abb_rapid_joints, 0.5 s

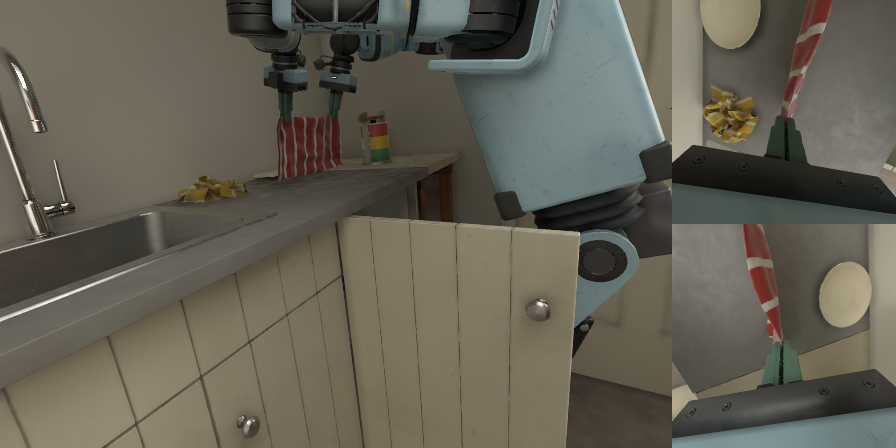R joints 130 33 -102 95 95 -76 -26, 558 -140 1104, 28 8 -96, 96 -5 28, 2. L joints 120 25 -88 88 88 -83 -29, 570 77 1107, 28 -12 -95, -96 5 -29, 2. Torso joints 466. Base. Camera -70 836 1064, 54 -80 -26, -84 -53 -12
T_ROB_R: MoveAbsJ [129.9,32.9,-102.5,95.0,95.4,-75.6,-25.9], vmax, fine, tool0;
T_ROB_R: g_MoveTo 2.2;
T_ROB_L: MoveAbsJ [119.5,24.6,-88.0,88.1,87.8,-83.1,-29.5], vmax, fine, tool0;
T_ROB_L: g_MoveTo 2.2;
Set_torso [465.9];
Set_base [0.0,0.0,0.0];

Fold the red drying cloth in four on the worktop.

T_ROB_R: MoveAbsJ [132.0,36.1,-100.5,104.7,104.9,-81.1,-19.9], vmax, fine, tool0;
T_ROB_R: g_MoveTo 1.0;
T_ROB_L: MoveAbsJ [121.3,28.7,-86.8,99.0,97.8,-88.9,-21.9], vmax, fine, tool0;
T_ROB_L: g_MoveTo 0.0;
Set_base [0.1,0.0,0.0];
